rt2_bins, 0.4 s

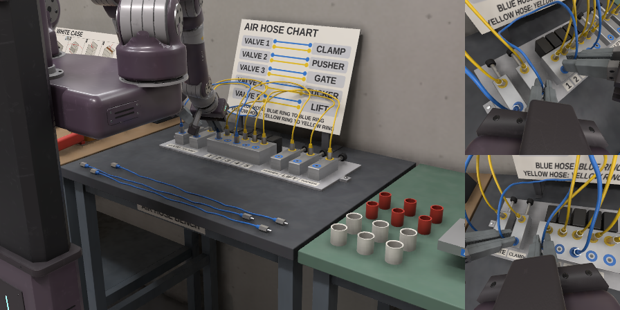R 561 86 89, 66 25 -71, 36 -93 -1, 9. L 556 167 81, 49 -50 -71, -71 -70 0, 9. Base. Camera -730 -1020 621, 73 59 -34, 63 -78 -2

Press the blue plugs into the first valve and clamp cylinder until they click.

0 130 129 134 128 128 128 254 130 127 134 128 128 128 254 128 128 128
